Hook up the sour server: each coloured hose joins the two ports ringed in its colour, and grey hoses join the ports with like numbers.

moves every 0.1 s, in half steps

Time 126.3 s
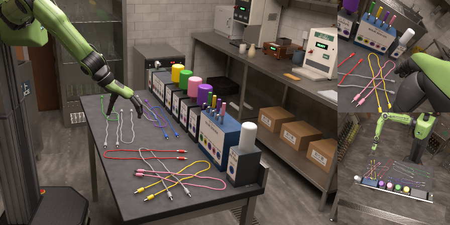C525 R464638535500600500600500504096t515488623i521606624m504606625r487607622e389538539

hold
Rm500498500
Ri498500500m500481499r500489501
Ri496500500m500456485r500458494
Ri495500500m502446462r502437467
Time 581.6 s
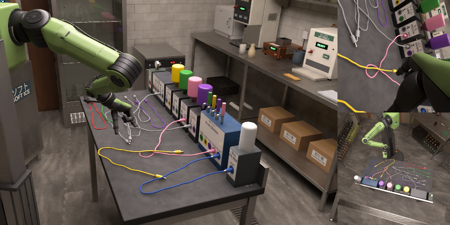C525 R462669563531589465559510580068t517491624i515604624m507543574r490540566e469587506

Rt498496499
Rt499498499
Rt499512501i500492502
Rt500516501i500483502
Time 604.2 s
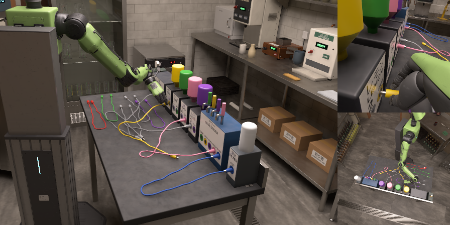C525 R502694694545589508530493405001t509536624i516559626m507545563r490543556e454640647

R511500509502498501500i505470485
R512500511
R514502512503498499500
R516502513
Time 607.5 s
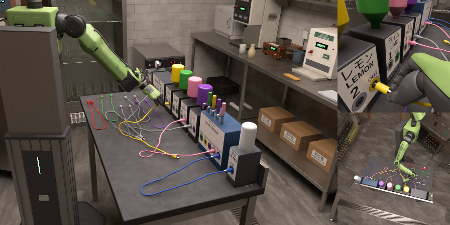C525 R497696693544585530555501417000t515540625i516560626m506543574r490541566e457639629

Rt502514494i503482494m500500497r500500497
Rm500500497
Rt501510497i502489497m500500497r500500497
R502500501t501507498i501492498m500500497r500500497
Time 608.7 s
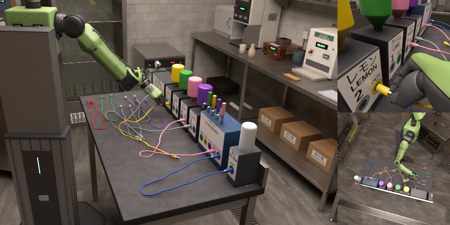C525 R500694694544585529555500416000t513538624i516557626m506543570r490541562e457639631

R527498513498498499500
hold
hold
R514504507503498499500t503508498r500499501
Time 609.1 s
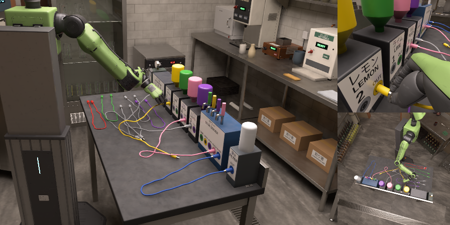C525 R500694694544585527555499416000t513538624i516557626m506543570r490541562e457639632

R508506506t503503499i501497499m500500501r500499502
R502506501503498499500t502493500i500506500m500500502r500499503
R496504499t501487500i499511500m500499503r500500503
R492502497t501486500i499512500m500500502
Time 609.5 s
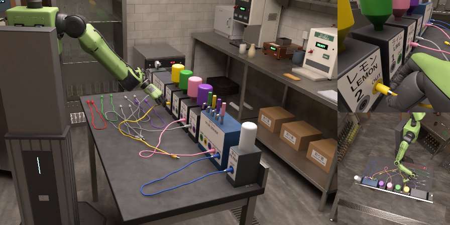C525 R499695694544585529555500417009t515530624i516564626m506543573r490540565e458639630

R489496495t500492500i499509500m500500502
R482480491502498497500i499503500r500500501
R476462489504494493500
R466454482504488493500i500499500
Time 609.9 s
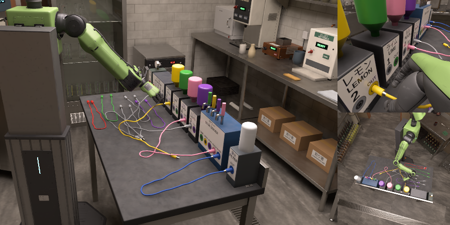C525 R495689692546583533558500419017t515524624i515570626m506543574r490540566e459637627

R457454474502484494500
R447462465499482497500
R441472459500480500500
R445484456499482502500
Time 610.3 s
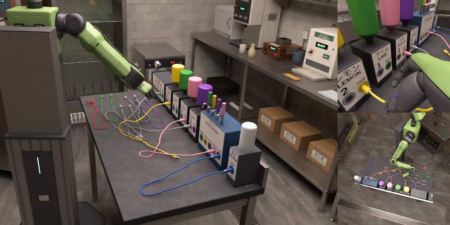C525 R483682684542582539569499428017t515524624i515569626m506543574r490540566e463632616

R455492463498486503500
R474498481498492503500
R491500496
hold
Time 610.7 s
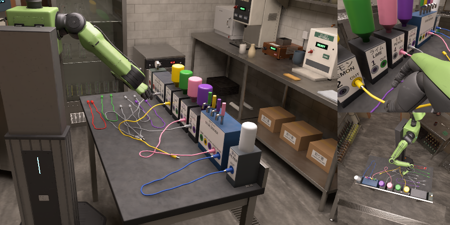C525 R478681680538583540573500431017t515524624i515569626m506543574r490540566e464629611

hold
B501500499
B507500490
R500500500 B518500473
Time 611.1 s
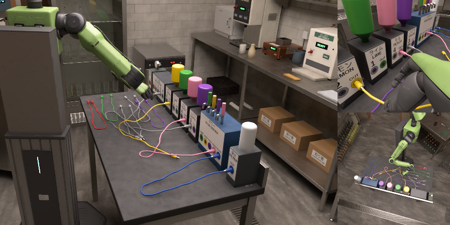C525 R479681679539583540571500430017t515524624i515569626m506543574r490540566e464629612

R501502503 B530499455
B539498443
R501502503 B542498439
B541498442
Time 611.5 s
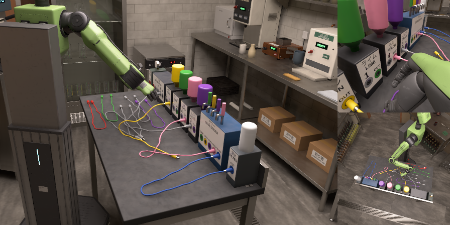C525 R490681675545583532559500419017t515524624i515569626m506543574r490540566e464629610

B535498450
B524499465
R499498497 B511500484
R498498499 B496500493
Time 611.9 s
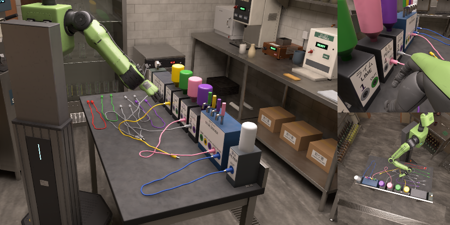C525 R495681672548583528551500414017t515524624i515569626m506543574r490540566e463629609

B481500487
B466500474
R498498489 B455501463
B447502455
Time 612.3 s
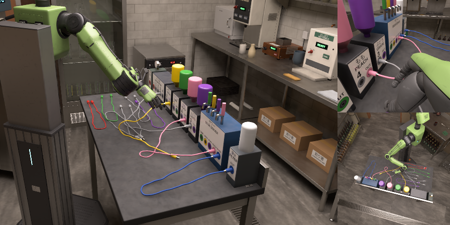C525 R494681645550583524543500410017t515524624i515569626m506543574r490540566e458629590

B442502451
B442502453
B447502456
B455502461
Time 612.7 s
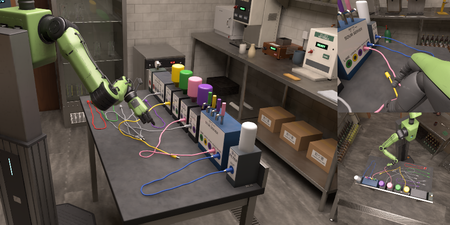C525 R486681602553583517530500405017t515524624i515569626m506543574r490540566e443629552

B467501472
B480500485
R503500509
hold
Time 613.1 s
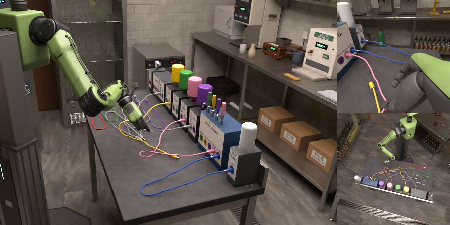C525 R483681590554583515526500403017t515524624i515569626m506543574r490540566e435629538

hold
hold
R498500496
hold
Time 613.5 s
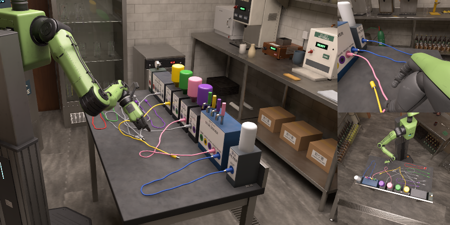C525 R483681590554583515526500403017t515524624i515569626m506543574r490540566e436629539

hold
hold
R523506494497508498500
R547510483494516494500
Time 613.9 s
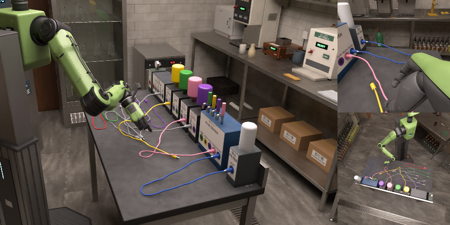C525 R487682589555583511522498402017t515524624i515569626m506543574r490540566e436630540

R560518478493524493500
R564524473494528494500
R559530472495532497500
R548534474497534498500
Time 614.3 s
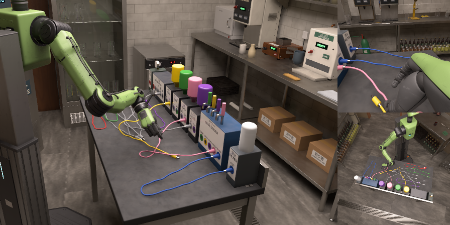C525 R500688583558581495500493400017t515524624i515569626m506543574r490540566e438634548

R532540478500532500500
R517544485502526501500
R503542495502520504500
R496536499502516504500
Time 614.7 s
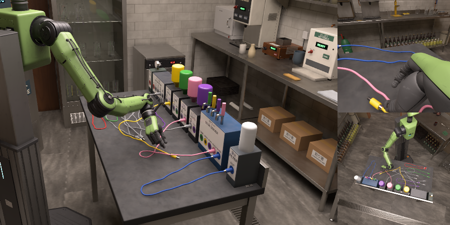C525 R503697580555582485481495402017t515524624i515569626m506543574r490540566e438639557

R494522501503510502500
hold
hold
hold
R518498505
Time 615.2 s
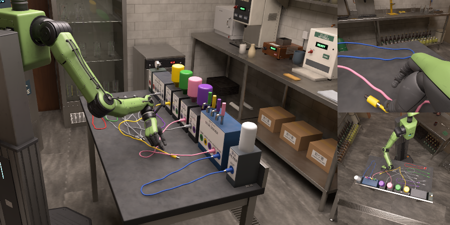C525 R502699580554583484478495402017t515524624i515569626m506543574r490540566e438641559

R538496508502498501500
R551498510503496502500
R556504510503496502500
R543516507505498503500
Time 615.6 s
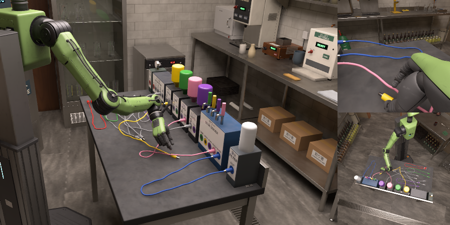C525 R513699582553584487480497402017t515524624i515569626m506543574r490540566e442640565

R528528502505498503500
R507530493
R492526483
R489526481500500500500
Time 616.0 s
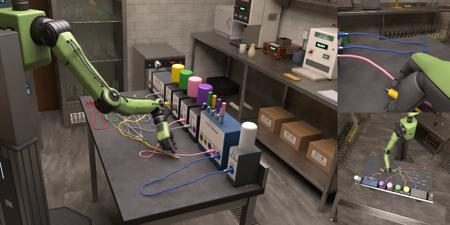C525 R515705580552585489481499402017t515524624i515569626m506543574r490540566e442640567

R493524486502500501500
R496522492
R497518498503500499500
R499510502
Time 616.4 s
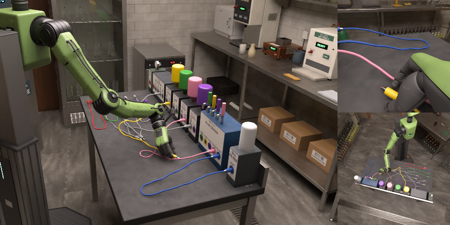C525 R514710578551585491481501402017t515524624i515569626m506543574r490540566e441641567

Ri500499500
hold
hold
Rt500505500i500494500
hold
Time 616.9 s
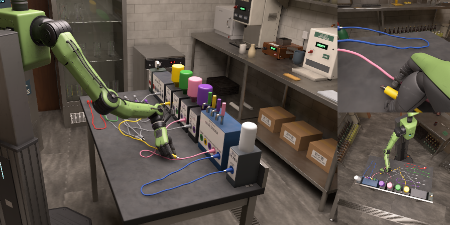C525 R514710578551585491481501402016t515525624i515568626m506543574r490540566e441641568

Rt500505500i500494500
Rt500504500i500494500
Rt500504500i501494500
Rt500504500i501493500
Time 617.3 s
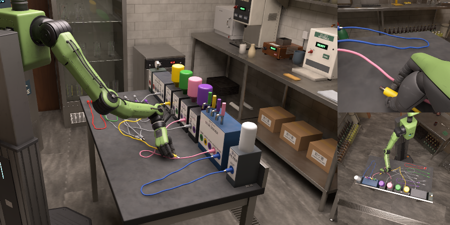C525 R514710578551585491481501402006t515531625i515561626m506543574r490540566e441641568

R500502500t500504499i501493498
Rt501513496i502485495m500500498r500500498
Rt502520493i504479491m500500497r500500497
Rt502522492i504478491m500500497r500500497
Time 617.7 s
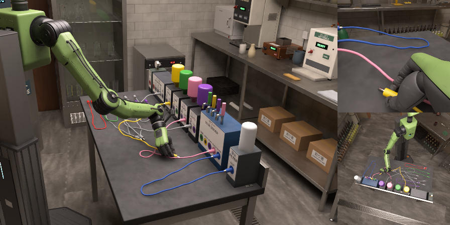C525 R514710578551585491481501402004t515532624i518558626m506543572r490540564e441642568

Rt502521493m500500497r500500497
Rm500500497r500500497
Rm500500497r500500497
Rm500500497r500500497
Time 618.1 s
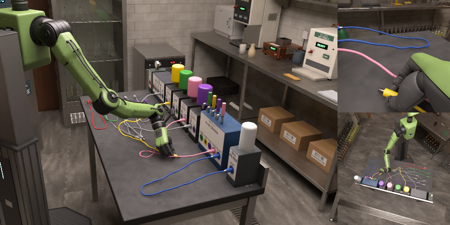C525 R514710578552585491481501402003t515532624i516557626m506543568r490540561e441642568

hold
R500490500497500501500m500500497r500501497
R498468499494500498500
R499446497492500494500t502515496i502485495m500500497
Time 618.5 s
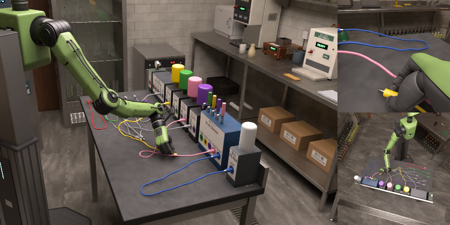C525 R514708578552585489481499402003t514532624i516557626m507544565r490541557e441641566

R499432497490498493500t502510498i502490497m500501498r500501499
R497424498489496491500t502512497i502488496
R496422499489496491500t502514496i502486495m500501499r500501499
R494428501489494491500t502516495i502484494
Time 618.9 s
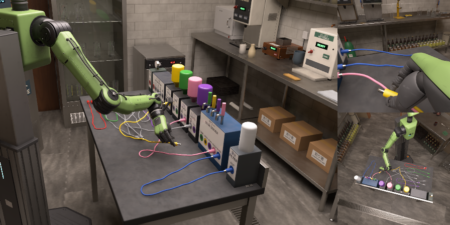C525 R514692578557580484483493402005t514531625i516558626m507545563r490542556e443636559

R493438503492494490500t503518494i503483493
R494456501496494492500t503520493i504481492
R497480501t503522493i504479492
R500496500t503518494i502482493
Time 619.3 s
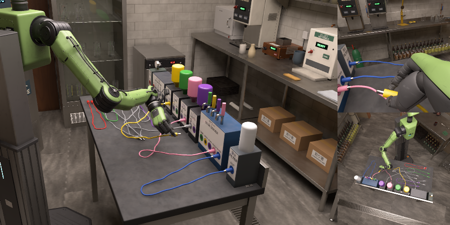C525 R513682578562577484487490401003t513533624i521557626m507545563r490543556e445632555

Rt504512497i498488496
Rt506509498i497490496
hold
hold
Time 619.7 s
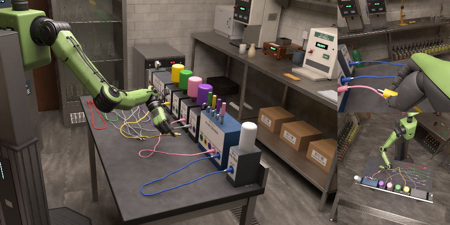C525 R513682578562577483487490401005t514532625i517557626m507545563r490543556e445632555

Rt502511497
hold
hold
R509500504499494502500
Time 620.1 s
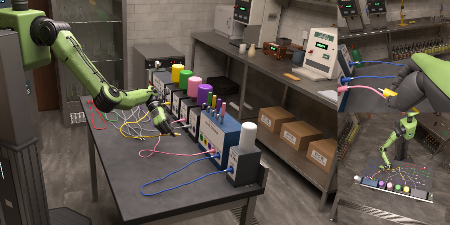C525 R513682578562577483487490401005t515531625i517557626m507545563r490543556e445632555

R525500509499486504500
R541502515500478507500
R552506520500472507500
R562512519501468510500t501513496
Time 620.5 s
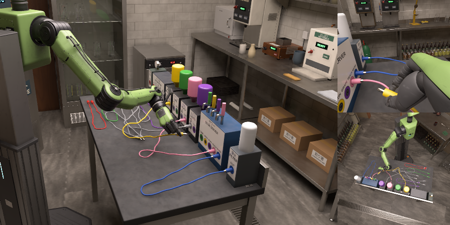C525 R521683581560580493502489401005t515531625i517557626m507545563r490543556e447631556

R568520516501466510500t501515496i501487495
R568528509502470508500t502516495i502485494
R561536502506476506500t502518494i502483493
R545540497507484504500t502520493i503481492
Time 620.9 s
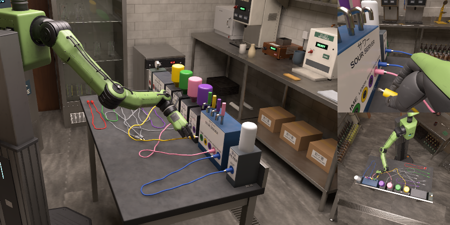C525 R536689584555583507524492403004t515532625i516557626m507545563r490543556e449630560

R530538491505490503500t503522493i504480492
R516528491503496502500
R505512496
R500500500500500500500t504517494i496482492
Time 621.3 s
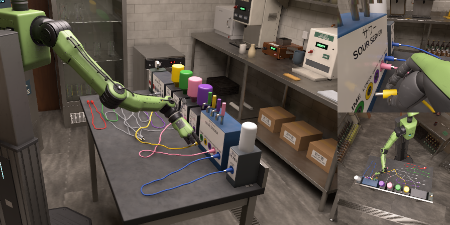C525 R540695582553584511529495404000t512535624i526555626m507545563r490543556e449632563

Rt507510497i493488495
Rt508508498i493490496
R500500500t508510497i497490496
Ri500491497
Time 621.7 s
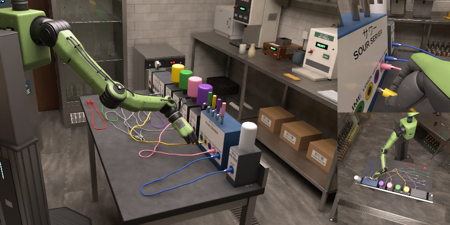C525 R540695582553584511529495404005t517531625i516557626m507545563r490543556e449632563

Rt501512496
hold
hold
R500498500496492502500
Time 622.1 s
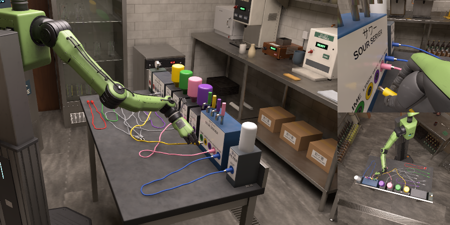C525 R540695582553584511529495404005t517532624i516558626m507545563r490543556e449632563

R502498497489480505500t499511497
R503498495485470504500
R503498495484468506500
R502498497484470506500
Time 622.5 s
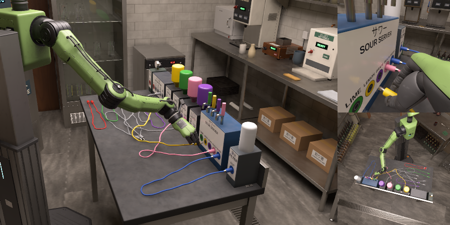C525 R540695582547587512547487413005t516531624i516558626m507545563r490543556e449630558

R500498500484470506500
R502500504488476504500
R508500510496490502500
R509502511502498501500t499511497i502489496
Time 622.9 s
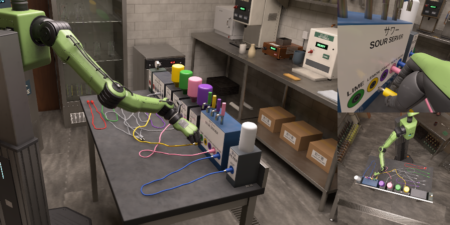C525 R541695582542590512561482423005t516531624i516558626m507545563r490543556e449628556

hold
hold
hold
hold
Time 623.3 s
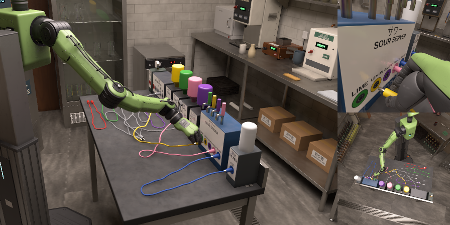C525 R542695583542590513561483422005t516531625i516557626m507545563r490543556e449629557

hold
R502500497t499511497
R503498495
R505498496
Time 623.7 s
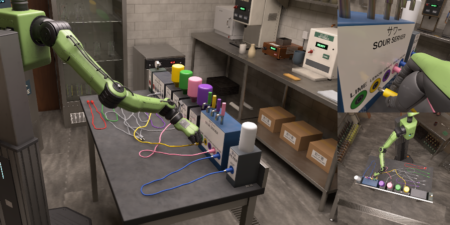C525 R542695583542590513561483422005t515531624i516557626m507545563r490543556e450629557

R506500499
R508500503
R510500507
R512500508502500501500
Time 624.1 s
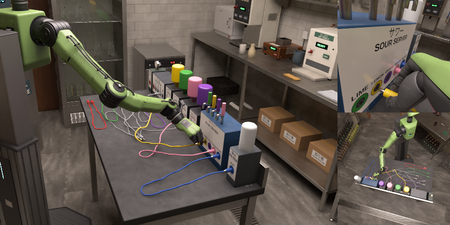C525 R544695583542590513561483422005t514531624i516557626m507545563r490543556e450629559

R511500505
hold
hold
Rt500513497i502487496
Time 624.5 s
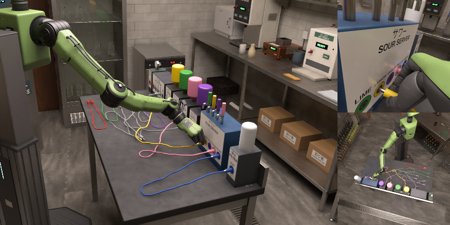C525 R545695583541590513561484422005t514531624i516557626m507545563r490543556e451629561

Rt500511497i502489496
Rt500513496i502487495
R505500503502508501500t501519494i503481493
R507500507506514502500t502524492i504477491
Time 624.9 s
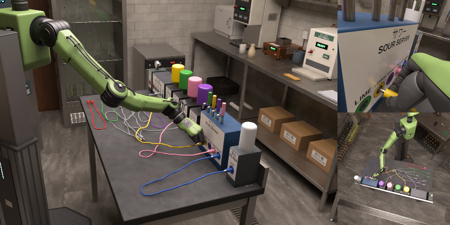C525 R546695583541590513559484421004t513532624i516557626m507545563r490543556e451630562

R508500510506516502500t504526490i505475488
R509500511505516503500t506528489i506472486
R510502514505512503500t507529488i506471485
R512502515506508502500
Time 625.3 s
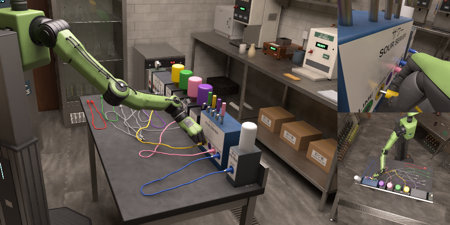C525 R546695584541591511549488414002t509533624i516557626m507545563r490543556e452630568

R513500513504504501500t509528489
R515498517
R513500516503498499500
R512500515t513527489i506471486
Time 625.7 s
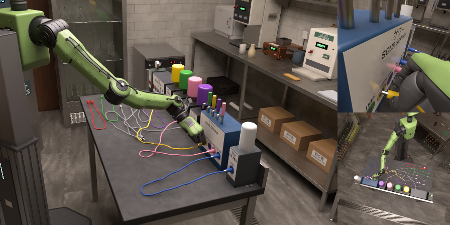C525 R547695584540591511547490412002t507534623i516557626m507545563r490543556e453630570

Rt511528489
hold
R510498514503498499500
R513498513503502499500
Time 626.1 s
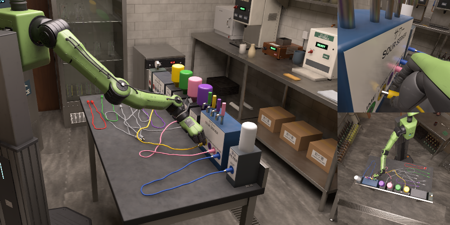C525 R547695584540591511547490412001t507535623i516557626m507545563r490543556e453630570

R514498512504506501500
R514498512504506501500
R513498513
R510498514504500498500
